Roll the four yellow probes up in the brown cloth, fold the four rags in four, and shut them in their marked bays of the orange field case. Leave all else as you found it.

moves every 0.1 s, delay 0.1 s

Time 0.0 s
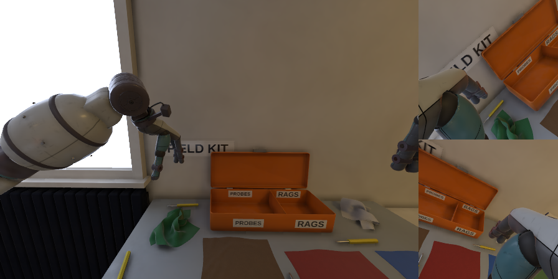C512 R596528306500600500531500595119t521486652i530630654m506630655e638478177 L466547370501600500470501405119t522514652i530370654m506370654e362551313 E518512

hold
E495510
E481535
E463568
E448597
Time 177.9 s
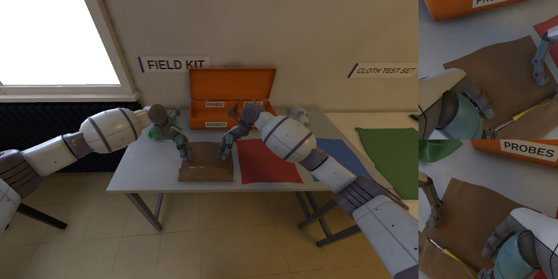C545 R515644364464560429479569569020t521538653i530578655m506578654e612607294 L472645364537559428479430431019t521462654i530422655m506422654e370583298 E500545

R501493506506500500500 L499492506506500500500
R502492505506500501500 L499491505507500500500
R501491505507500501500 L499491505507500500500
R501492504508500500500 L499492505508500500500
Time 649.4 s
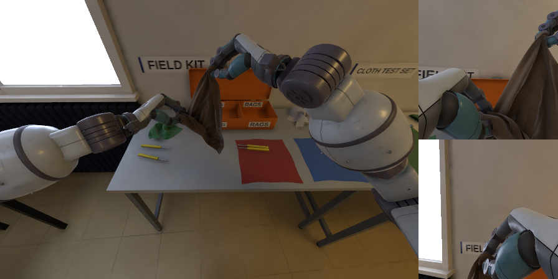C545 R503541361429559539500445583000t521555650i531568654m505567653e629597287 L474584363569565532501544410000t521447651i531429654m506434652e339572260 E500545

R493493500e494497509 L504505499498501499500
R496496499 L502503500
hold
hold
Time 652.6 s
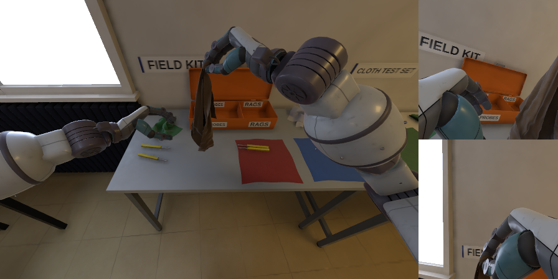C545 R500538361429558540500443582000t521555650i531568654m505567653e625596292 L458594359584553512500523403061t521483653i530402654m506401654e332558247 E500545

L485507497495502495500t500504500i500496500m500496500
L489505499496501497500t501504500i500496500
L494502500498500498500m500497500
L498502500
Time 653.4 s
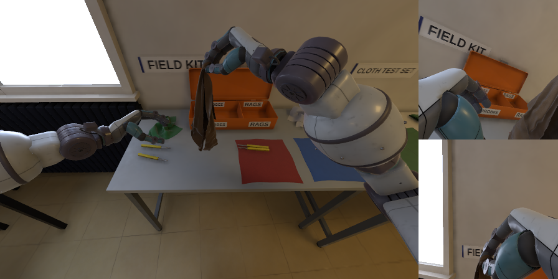C545 R500538361430558540500443582000t521555650i531568654m505567653e625596292 L453596359587549509500518402070t522487653i530397654m506397654e331551246 E500545

hold
hold
hold
hold
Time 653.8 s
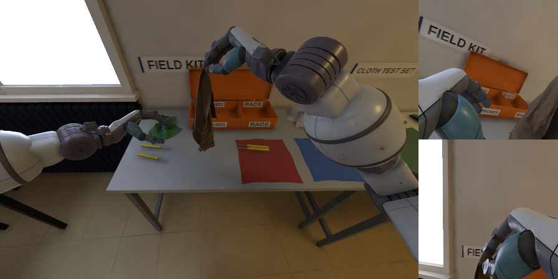C545 R500538361430558540500443582000t521555650i531568654m505567653e625596292 L453596359587549509500518402070t522487653i530397654m506397654e331551246 E500545

hold
hold
hold
hold
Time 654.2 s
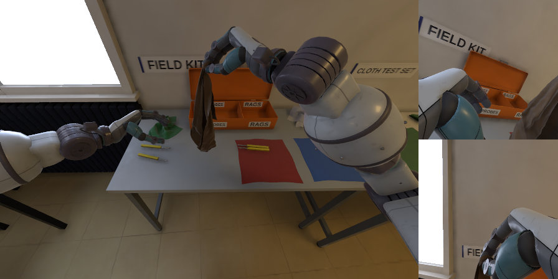C545 R500538361430558540500443582000t521555650i531568654m505567653e625596292 L453596359587549509500518402070t522487653i530397654m506397654e331551246 E500545

hold
hold
hold
hold
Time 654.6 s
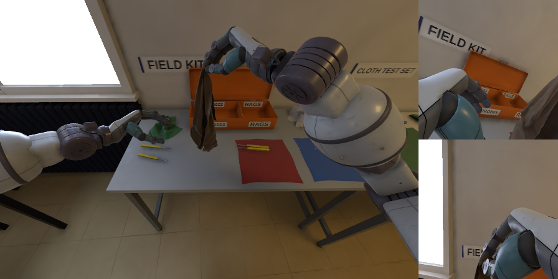C545 R500538361430558540500443582000t521555650i531568654m505567653e625596292 L453596359587549509500518402070t522487653i530397654m506397654e331551246 E500545

hold
hold
hold
hold
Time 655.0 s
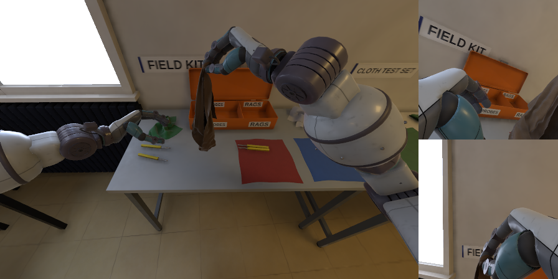C545 R500538361430558540500443582000t521555650i531568654m505567653e625596292 L453596359587549509500518402070t522487653i530397654m506397654e331551246 E500545

hold
hold
hold
hold
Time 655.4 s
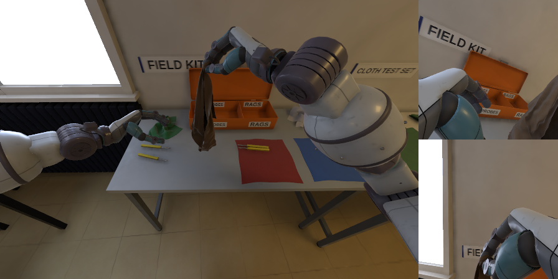C545 R500538361430558540500443582000t521555650i531568654m505567653e625596292 L453596359587549509500518402070t522487653i530397654m506397654e331551246 E500545

hold
hold
hold
hold
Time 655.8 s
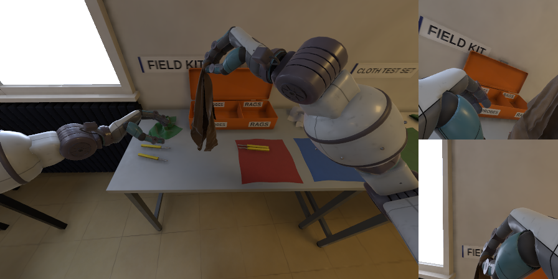C545 R500538361430558540500443582000t521555650i531568654m505567653e625596292 L453596359587549509500518402070t522487653i530397654m506397654e331551246 E500545

hold
hold
hold
hold
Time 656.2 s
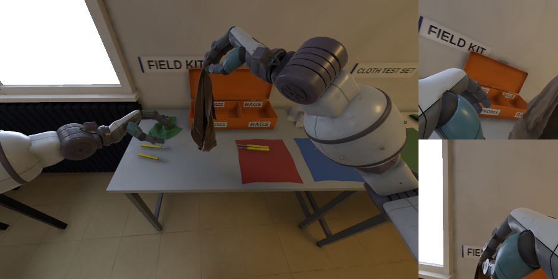C545 R500538361430558540500443582000t521555650i531568654m505567653e625596292 L453596359587549509500518402070t522487653i530397654m506397654e331551246 E500545

hold
hold
hold
hold
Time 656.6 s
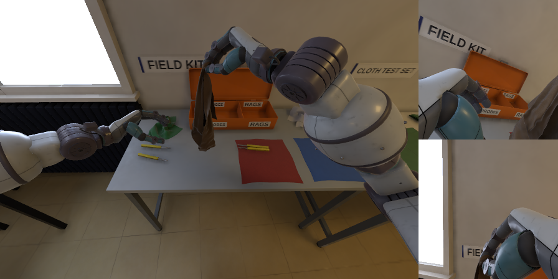C545 R500538361430558540500443582000t521555650i531568654m505567653e625596292 L453596359587549509500518402070t522487653i530397654m506397654e331551246 E500545

hold
hold
hold
hold
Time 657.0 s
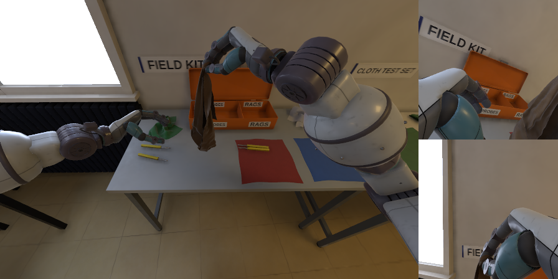C545 R500538361430558540500443582000t521555650i531568654m505567653e625596292 L453596359587549509500518402070t522487653i530397654m506397654e331551246 E500545

hold
hold
hold
hold
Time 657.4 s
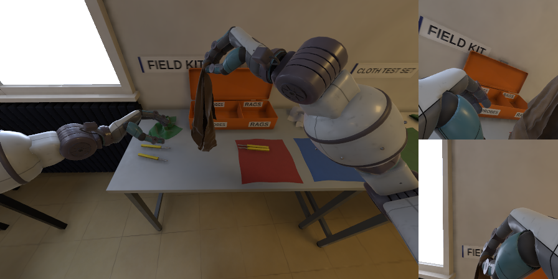C545 R500538361430558540500443582000t521555650i531568654m505567653e625596292 L453596359587549509500518402070t522487653i530397654m506397654e331551246 E500545

R500500501500498500500
R501500501500496500500
R502500501500493500500 L500500501
R502500501499490500500 L499500501
